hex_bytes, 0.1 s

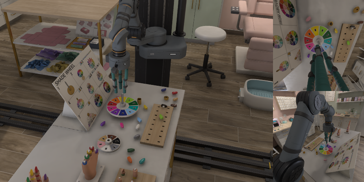R -73 826 1215, 1 100 -1, 86 0 51, 33. Base. Camera 985, 1 57 82, 100 -1 0

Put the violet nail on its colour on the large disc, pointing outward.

7846E98F47FD7F3939C04800800800
